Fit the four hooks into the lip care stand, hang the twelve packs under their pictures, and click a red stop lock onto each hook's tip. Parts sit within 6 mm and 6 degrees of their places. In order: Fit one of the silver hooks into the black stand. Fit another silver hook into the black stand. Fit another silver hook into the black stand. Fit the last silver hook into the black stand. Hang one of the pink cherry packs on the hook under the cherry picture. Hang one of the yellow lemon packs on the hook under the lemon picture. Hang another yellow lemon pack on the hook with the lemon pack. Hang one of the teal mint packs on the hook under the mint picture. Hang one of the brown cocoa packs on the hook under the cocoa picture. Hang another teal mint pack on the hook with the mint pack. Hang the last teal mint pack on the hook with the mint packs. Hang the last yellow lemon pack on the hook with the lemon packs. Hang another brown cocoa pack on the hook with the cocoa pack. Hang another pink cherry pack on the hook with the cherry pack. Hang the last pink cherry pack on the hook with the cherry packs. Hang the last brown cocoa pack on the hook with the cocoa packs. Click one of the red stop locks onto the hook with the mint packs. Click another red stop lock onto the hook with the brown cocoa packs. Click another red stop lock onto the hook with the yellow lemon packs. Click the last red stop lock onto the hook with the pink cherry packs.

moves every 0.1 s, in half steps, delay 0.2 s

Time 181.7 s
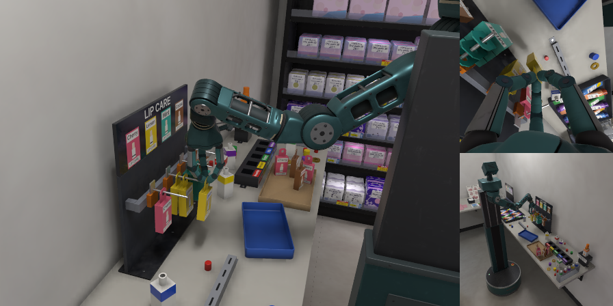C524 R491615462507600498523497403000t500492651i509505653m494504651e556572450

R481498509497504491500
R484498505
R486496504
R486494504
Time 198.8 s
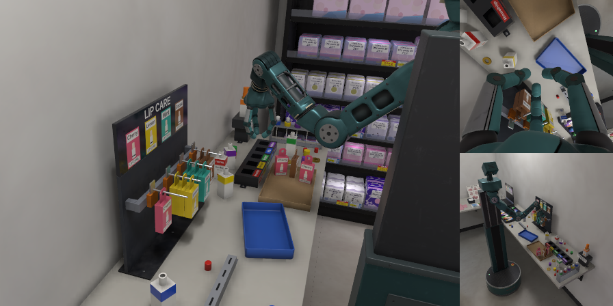C524 R531609533505600497520496402024t500480653i517510653m483510653e578586486

R551522598
R551524598501504503500
R549526597501504503500
R549532593503504503500
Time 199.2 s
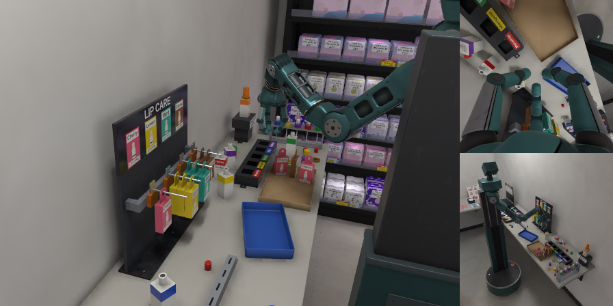C524 R545614556504600497516497401024t500480653i517510653m483510653e586585498

R547534590503504503500
R543538585503504503500
R537540576
R530544560503502503500
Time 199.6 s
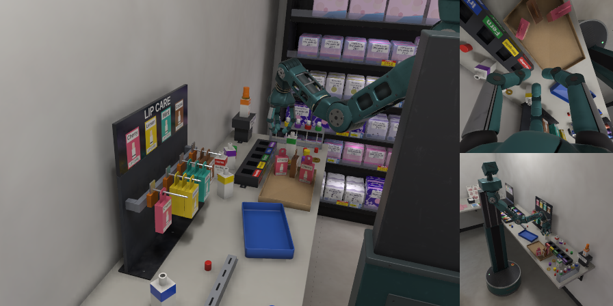C524 R555621576502600498513497401024t500480653i517510653m483510653e592580508

R524546545
R513548525504502501500
R504548508
R499540497
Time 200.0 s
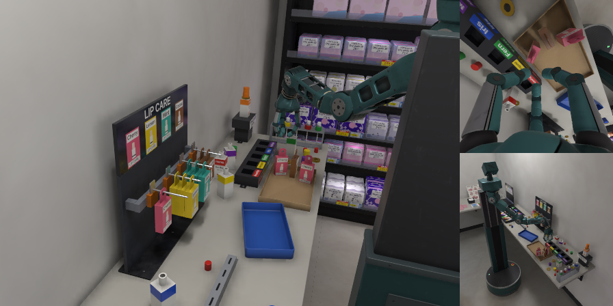C524 R561631588500600499512499401024t500480653i517510653m483510653e594576513

R499526497
R498512499
hold
R500500500
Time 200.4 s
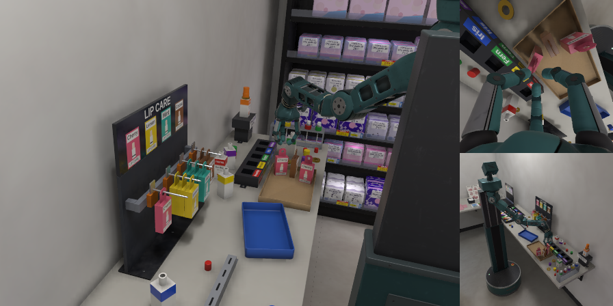C524 R561638588500600500511500401024t500480653i517510653m483510653e594576513

hold
hold
hold
R500514500500498500500
R500528500500496500500
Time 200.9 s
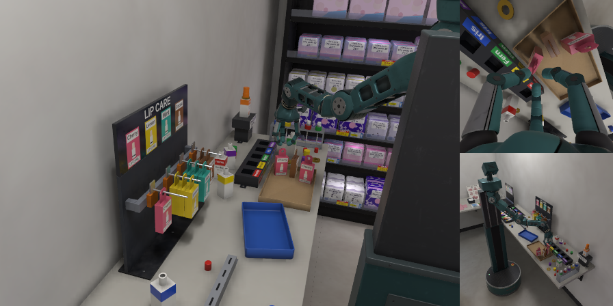C524 R561639588500600500511500401024t500480653i517510653m483510653e594576513

R501532503
R499528502
R500518500
R500510500
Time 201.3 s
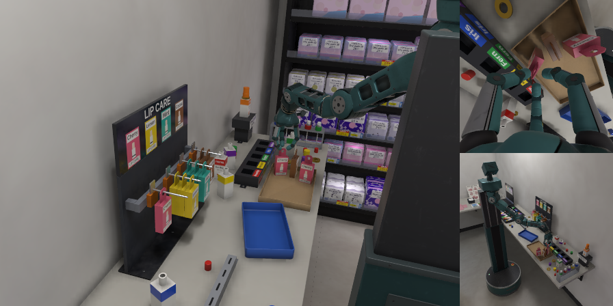C524 R561645588500600500513500401024t500480653i517510653m483510653e594575514

hold
hold
hold
Rt500506500i495497500m505497500
hold
